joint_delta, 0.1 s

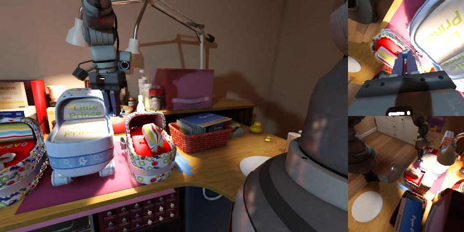R joints -12 51 -40 92 30 45 45, 558 -176 244, 2 -17 -98, 99 15 -1, 11. Torso joints 207. Camera 179 246 373, 36 -90 -26, -92 -38 2

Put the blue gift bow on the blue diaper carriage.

R508557521362489556512498
